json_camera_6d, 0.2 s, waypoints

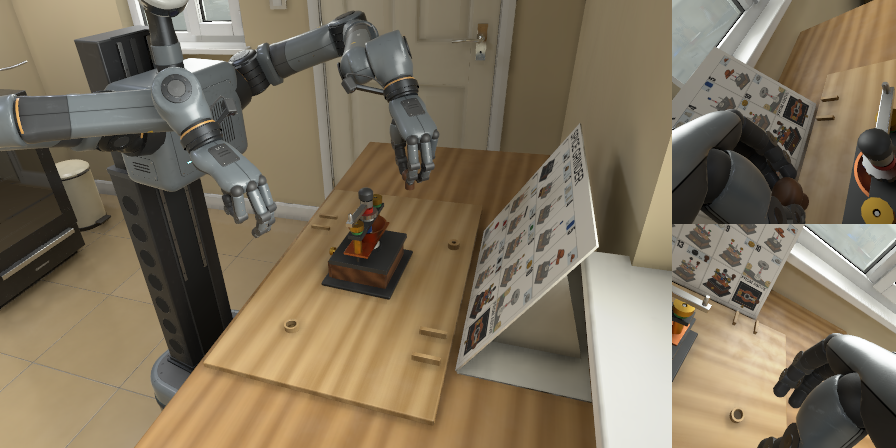R -140 -6 803, 6 85 52, 75 30 -59, 40, tips 17 19 124, 26 75 125, 6 75 124, -13 40 66. L 137 -97 924, 6 85 52, -39 -46 80, 22, tips 16 -27 123, 25 -66 124, 6 -66 124, -14 -42 56. Base. Camera 610, -7 -85 -52
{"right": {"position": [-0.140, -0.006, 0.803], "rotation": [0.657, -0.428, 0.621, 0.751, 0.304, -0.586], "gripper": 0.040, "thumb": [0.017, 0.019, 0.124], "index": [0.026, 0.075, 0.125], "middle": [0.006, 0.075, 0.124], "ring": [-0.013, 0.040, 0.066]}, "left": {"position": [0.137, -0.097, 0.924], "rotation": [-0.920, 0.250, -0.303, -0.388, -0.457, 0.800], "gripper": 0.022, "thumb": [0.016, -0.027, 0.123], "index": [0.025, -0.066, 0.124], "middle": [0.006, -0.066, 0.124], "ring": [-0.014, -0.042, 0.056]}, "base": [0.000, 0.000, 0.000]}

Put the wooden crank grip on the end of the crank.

{"right": {"position": [-0.140, -0.006, 0.803], "rotation": [0.657, -0.429, 0.620, 0.751, 0.303, -0.586], "gripper": 0.040, "thumb": [0.016, 0.019, 0.124], "index": [0.026, 0.075, 0.125], "middle": [0.006, 0.075, 0.124], "ring": [-0.013, 0.040, 0.066]}, "left": {"position": [0.097, -0.095, 0.884], "rotation": [-0.929, 0.238, -0.282, -0.364, -0.464, 0.808], "gripper": 0.007, "thumb": [0.018, -0.041, 0.119], "index": [0.024, -0.059, 0.122], "middle": [0.006, -0.059, 0.122], "ring": [-0.013, -0.042, 0.056]}, "base": [0.000, 0.000, 0.000]}
